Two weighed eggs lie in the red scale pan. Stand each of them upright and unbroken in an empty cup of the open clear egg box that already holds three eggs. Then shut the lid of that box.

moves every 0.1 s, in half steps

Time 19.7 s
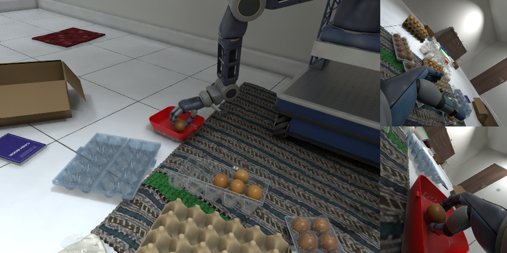C531 R500640488459591496415460467038t513513604i520565606m506563605r492536547e541531481 L616592381413487547548482586080t513510603i518411604m503411605r489410602e683524356

Rt500493500i500508500m500509500r500499502
Rt500494500r500499504
Ri500503500r500498505
Rt500499500r500499505
Rr500500504
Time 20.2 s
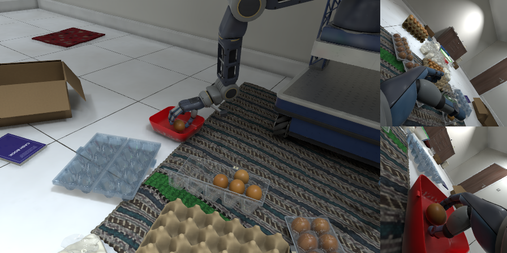C531 R500640488459591496415460467052t513507604i520572606m506571605r492534552e542531481 L616592381413487547548482586080t513510603i518411604m503411605r489410602e683523356

Rr500500503
R500500500503500500500
R501496498510502497500
R504492498517504495500
R507488495522506492500
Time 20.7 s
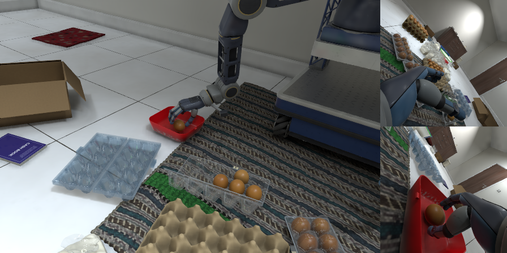C531 R500639488460592502414463466052t513507604i520572606m506572605r492534555e541528478 L616592381413487547548482586080t513510603i518411604m503411605r489410602e683523356

R506486492527508491500
R506486489530510491500
R505488484530510491500
R503492480530510491500
R501494476532510489500
